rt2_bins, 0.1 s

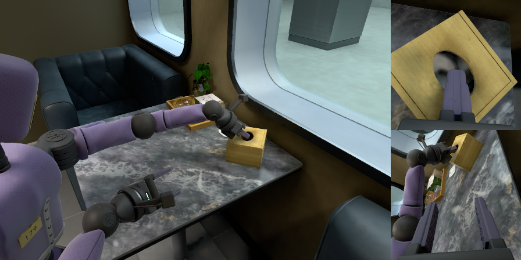R 414 120 178, 41 89 -21, 50 -41 -76, 44. L 558 486 91, 59 41 -70, 66 -74 12, 0. Camera 593 -293 605, -22 81 -54, 97 25 -2

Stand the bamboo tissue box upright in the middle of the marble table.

0 128 128 128 128 128 128 90 126 126 128 128 128 128 255
